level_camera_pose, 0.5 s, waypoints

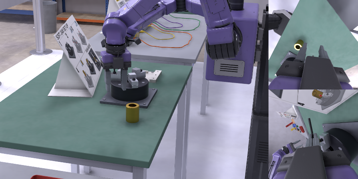R -101 571 1774, -37 50 -78, 27 86 43, 6. L -58 535 1409, 0 100 0, -96 0 -26, 44. Base. Camera 708, 0 36 93, 100 -1 0
R475643693463550422527586543006 L485634602500600500404500474044 B500500500

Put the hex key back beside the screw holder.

R476642694443550435534586537000
